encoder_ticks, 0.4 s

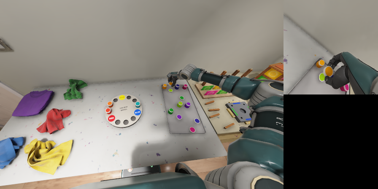R joints 81 59 -101 86 62 -40 40, 631 -303 106, 0 0 -100, 100 6 0, 29, tips 15 24 124, 24 69 126, 6 68 125, -10 43 56, -22 42 51. Torso joints 739. Base. Camera 128 -13 653, 61 -6 -79, -11 -99 0
2971,2719,902,3032,2754,1594,2498,29,15,24,124,24,69,126,6,68,125,-10,43,56,-22,42,51,739,0,0,2048

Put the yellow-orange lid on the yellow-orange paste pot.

2988,2626,886,2904,2879,1632,2340,14,17,39,120,23,59,123,6,62,123,-11,43,56,-21,41,51,740,0,0,2048
